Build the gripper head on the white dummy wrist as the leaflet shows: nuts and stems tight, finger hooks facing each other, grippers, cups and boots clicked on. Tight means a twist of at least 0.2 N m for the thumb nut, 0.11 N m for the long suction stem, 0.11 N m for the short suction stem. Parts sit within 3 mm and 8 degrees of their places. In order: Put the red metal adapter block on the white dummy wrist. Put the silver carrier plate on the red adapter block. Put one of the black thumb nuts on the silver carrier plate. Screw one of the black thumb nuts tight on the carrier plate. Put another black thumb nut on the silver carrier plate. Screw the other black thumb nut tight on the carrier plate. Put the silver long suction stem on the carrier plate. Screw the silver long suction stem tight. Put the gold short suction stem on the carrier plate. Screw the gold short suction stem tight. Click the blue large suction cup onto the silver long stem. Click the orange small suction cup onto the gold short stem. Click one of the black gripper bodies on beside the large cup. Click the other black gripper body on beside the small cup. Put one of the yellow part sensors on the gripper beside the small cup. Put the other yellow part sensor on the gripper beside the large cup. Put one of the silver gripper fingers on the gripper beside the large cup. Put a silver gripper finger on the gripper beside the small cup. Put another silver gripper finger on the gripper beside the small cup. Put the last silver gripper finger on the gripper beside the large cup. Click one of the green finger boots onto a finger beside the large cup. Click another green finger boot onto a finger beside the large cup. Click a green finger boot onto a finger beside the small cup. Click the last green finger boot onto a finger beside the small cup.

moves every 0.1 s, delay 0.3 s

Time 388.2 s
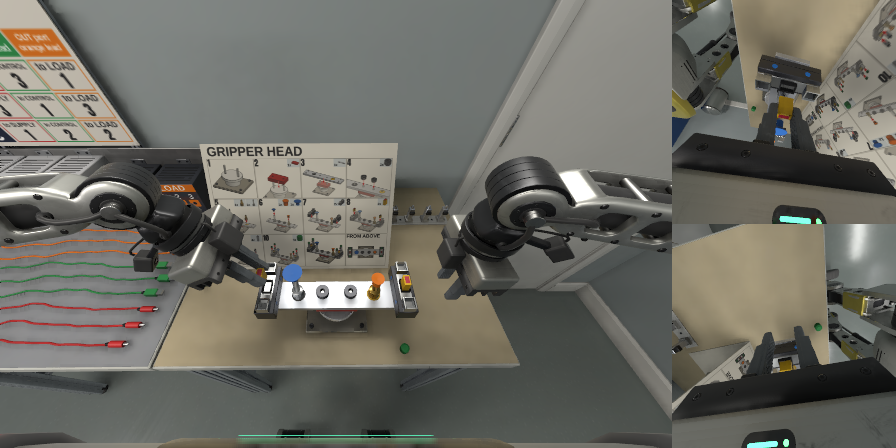C548 R549594298500600500500500400029e617539274 L467589301550586500500500600019e376531269 E500549

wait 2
L499504500
L498508499
L499510499
L500508500
L500506500
L500504500
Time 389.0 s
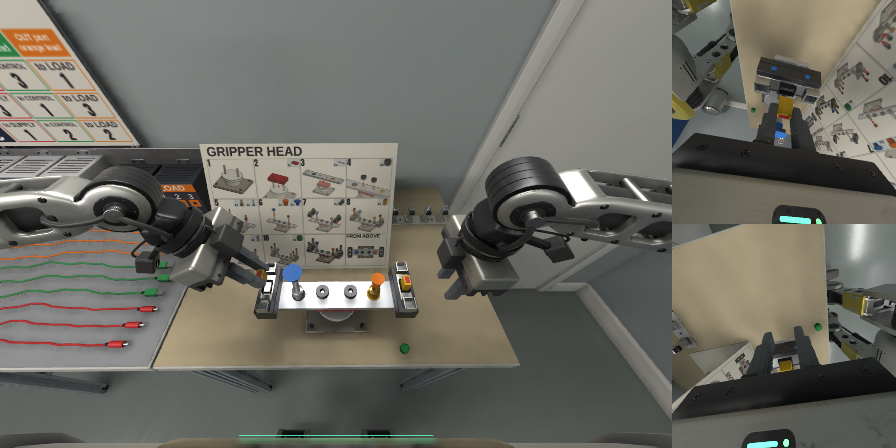C548 R549594298500600500500500400029e617539274 L467591301550586500500500600019e376531268 E500549

L500503500
L500503500
hold
hold
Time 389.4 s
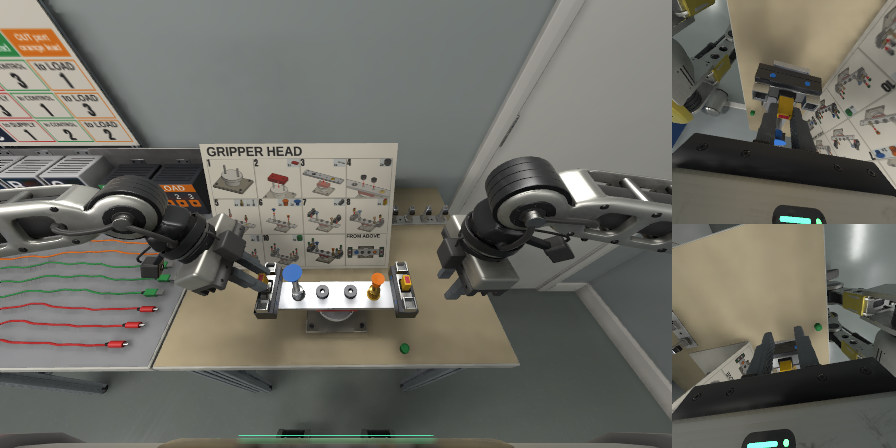C548 R549594298500600500500500400029e617539274 L467594301550586500500500600019e376532269 E500549

L500502500
L500504500
L500505500
L500507500
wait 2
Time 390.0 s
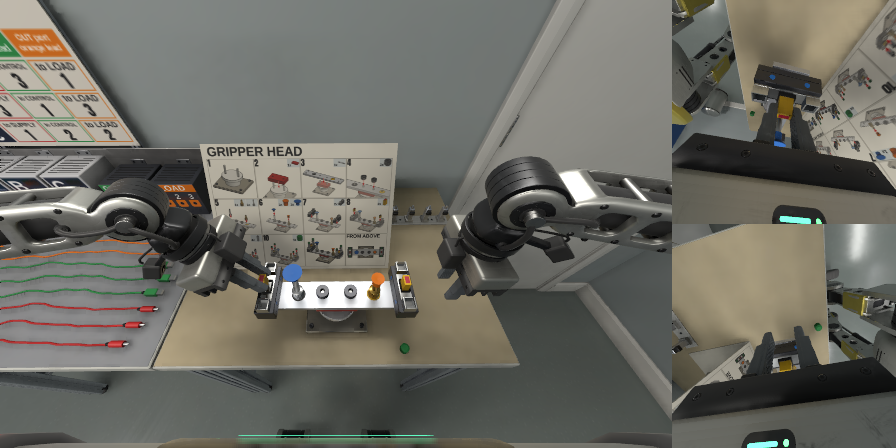C548 R549594298500600500500500400029e617539274 L467595301551586500500500600019e376533269 E500549

L500503500
L500499500
L503498500
L505498501
L504499501
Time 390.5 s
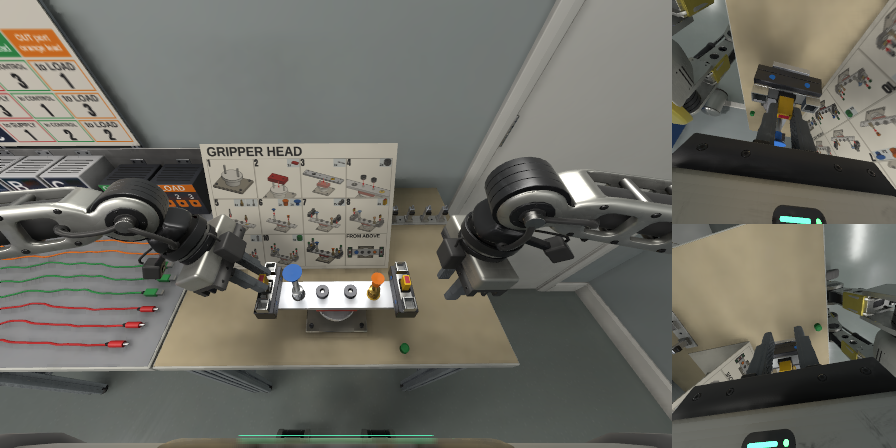C548 R549595298500600500500500400029e617539274 L467594301551586500500500600019e376533269 E500549

L501501501
L500502500
L500503500
L500504500
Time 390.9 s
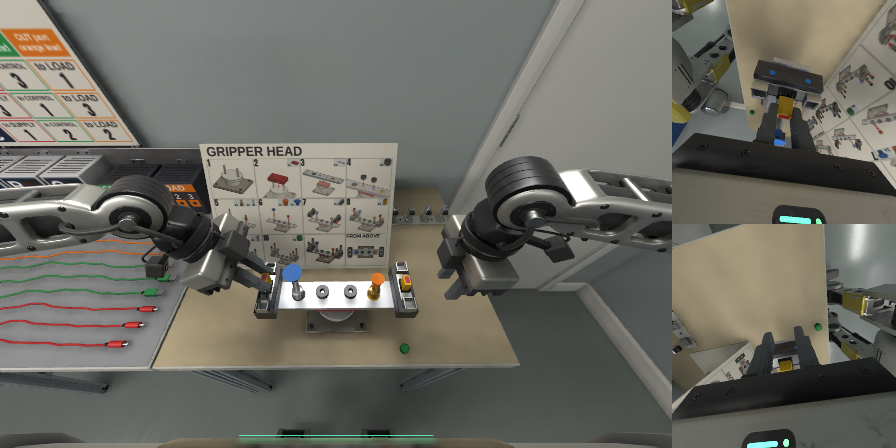C548 R549594298500600500500500400029e617539274 L468594301550586500500500600019e377533270 E500549

L500504500
L500505500
hold
hold
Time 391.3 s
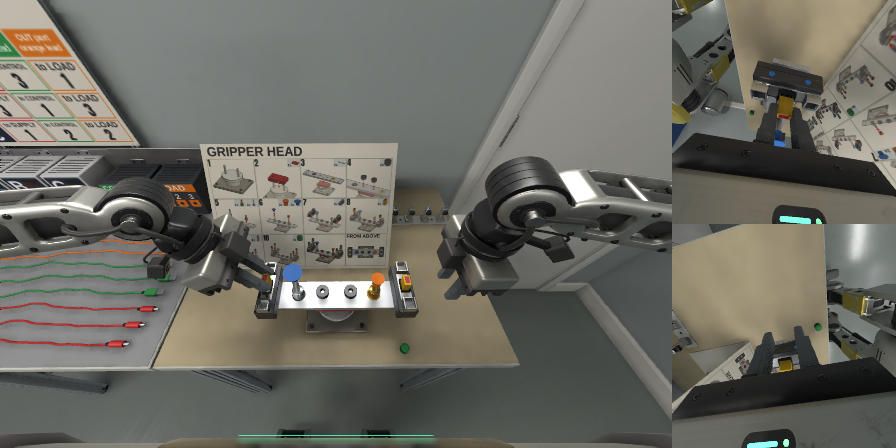C548 R549594298500600500500500400029e617539274 L468595301551586500500500600019e377533270 E500549

L500501500
L500498500
L498498500500500501500
L497498499
L498500499
L499501500
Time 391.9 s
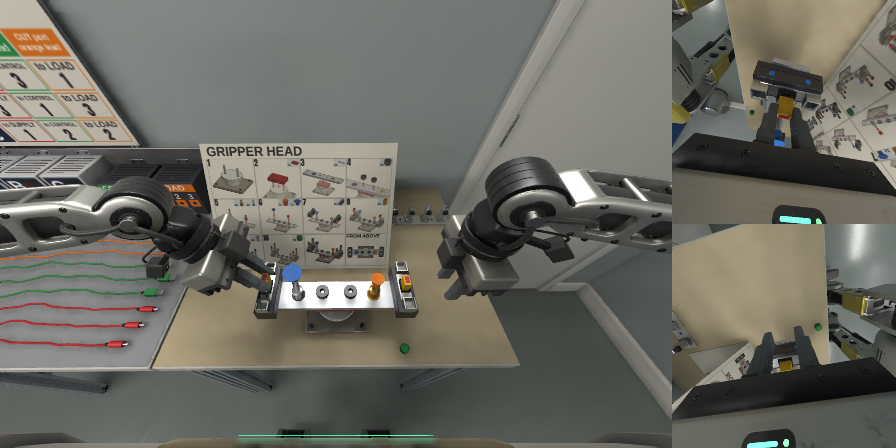C548 R549594298500600500500500400029e617539274 L468594301550586500500500600019e377533270 E500549

L500502500
L500503500
L500503500
L500503500
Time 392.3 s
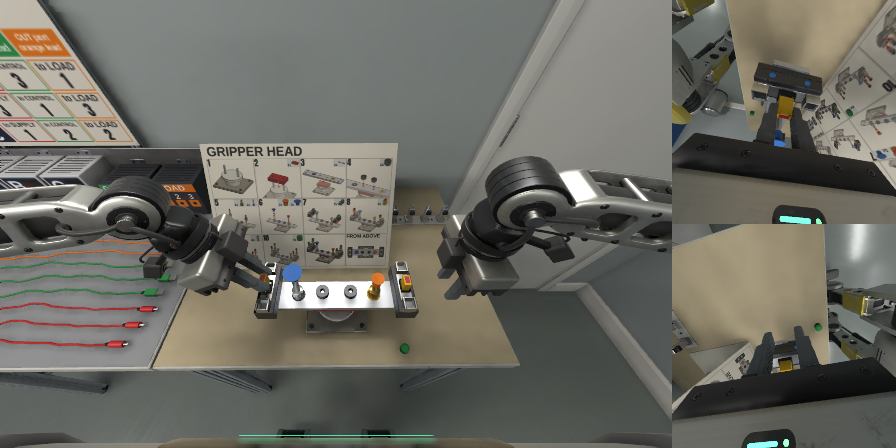C548 R549594298500600500500500400029e617539274 L467594301550587500500500600019e376533269 E500549

hold
hold
hold
L499501501
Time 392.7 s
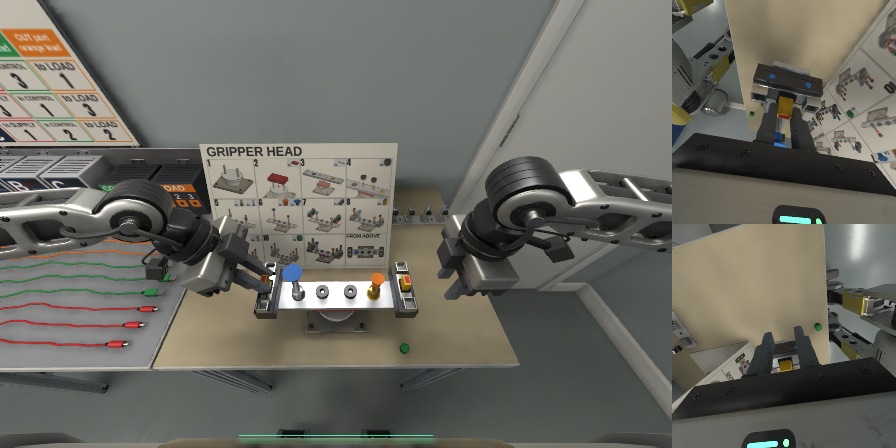C548 R549594298500600500500500400029e617539274 L468595301550586500500500600019e376533270 E500549

L499502501
L499503500
L499503500
L499502500
hold
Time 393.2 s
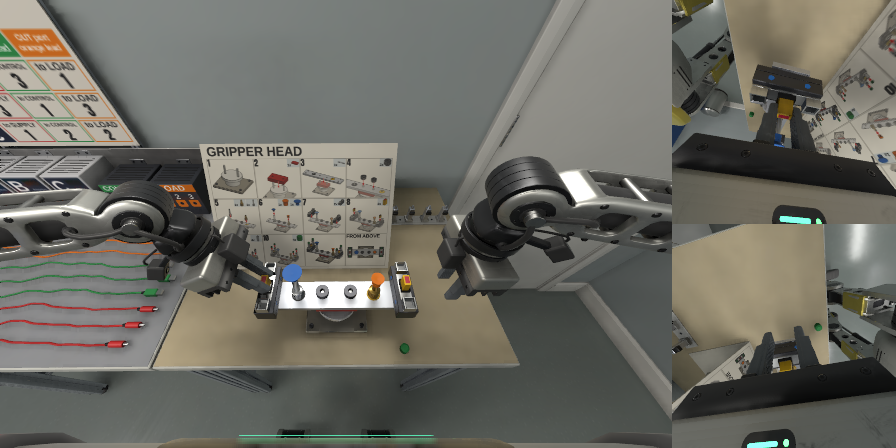C548 R549594298500600500500500400029e617539274 L468596301550586500500500600019e377534270 E500549

L499501500
hold
L499501500500500500514
L499501500500500500510
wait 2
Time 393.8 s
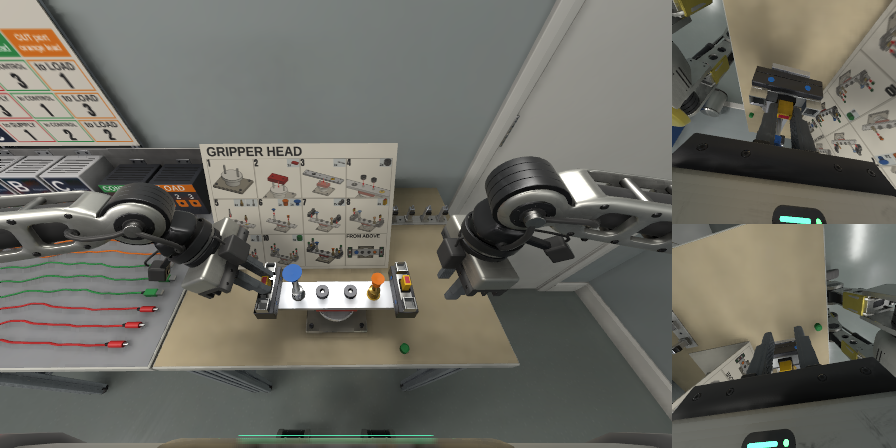C548 R549594298500600500500500400029e617539274 L468596301550586500500500600019e377534270 E500549

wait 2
R501503516500492500500 L499488500
R503506534500484500500 L495478500500500501500
R503507543500477500500 L478482500500500505500
R503507546500472500505 L460491498500500509500
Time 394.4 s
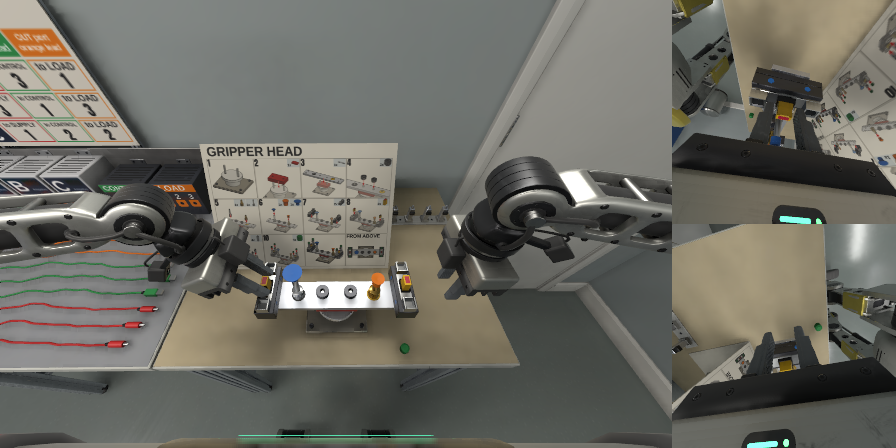C548 R549594298500600500500500400029e617539274 L467597301550586500500500600029e377534269 E500549

R503507544500470500500 L447499497499500513500
R503507542501470500500e487498516 L442505497499500516500
R503507541501470500500 L440508498500500519500
R503506540501470500505 L439508498500500520500
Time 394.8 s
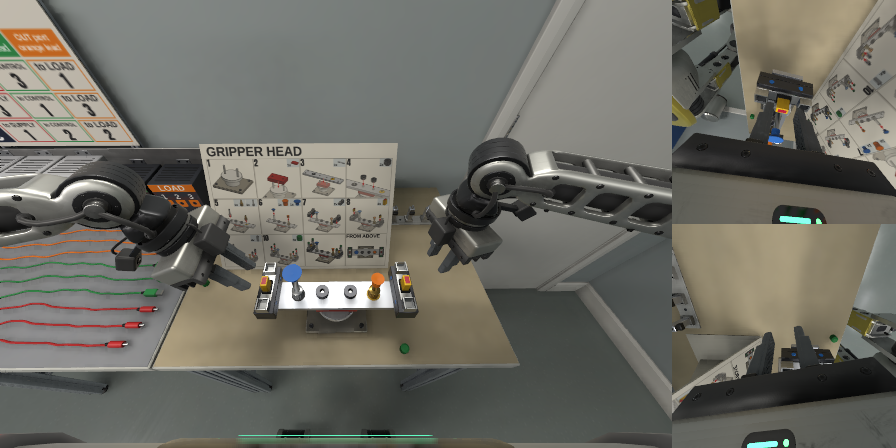C548 R550597315500600499532499405029e613540279 L458590301544590501500499600029e373531262 E500549

R503506538501469500505 L441507498499500519500
R503506539501469500497 L445506498499500516500
R503507541500470500500 L455505498500501512500
R503507542500470500500 L467504499500501508500
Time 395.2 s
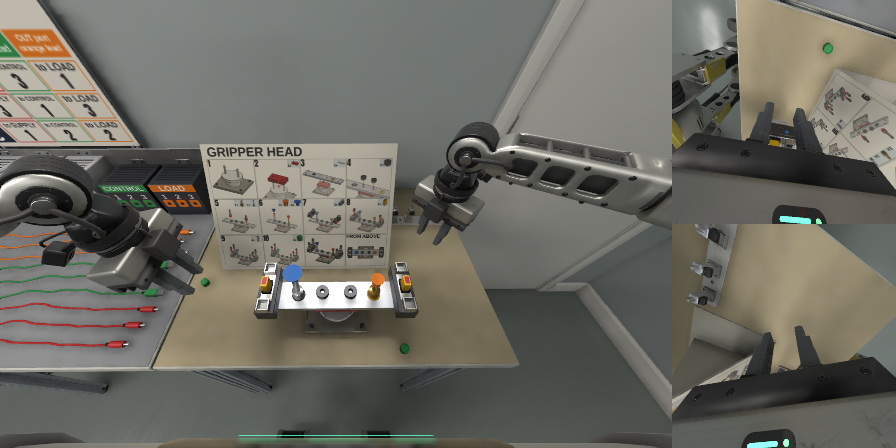C548 R552600333500600499570500429034e607540287 L433592300520598501500499600029e370530250 E500549

R503507544501471500500 L482503500500500505500
R504507545501473500500
R503506538501479500500
R502504528501486500500
